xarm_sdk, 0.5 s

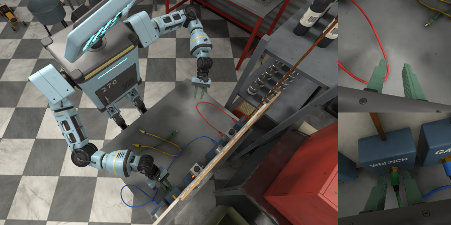R 654 -176 67, 67 0 -75, 1 -100 1, 29. L 409 335 125, 37 -53 -76, -81 -58 1, 29. Base. Camera 717 -178 1096, -33 28 -90, 69 72 -3
right.set_servo_cartesian([653.5, -175.6, 67.2, 179.5, -41.8, 1.0])
right.set_gripper_position(227)
left.set_servo_cartesian([408.7, 335.1, 124.8, 179.0, -40.2, -53.7])
left.set_gripper_position(221)
base.move(0.0, 0.0, 0.0)

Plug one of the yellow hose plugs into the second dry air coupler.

right.set_servo_cartesian([575.5, -205.2, 113.2, 179.7, -41.4, 16.1])
left.set_servo_cartesian([400.8, 235.5, 129.6, 178.8, -39.8, -69.1])
base.move(-0.1, 0.0, 0.0)
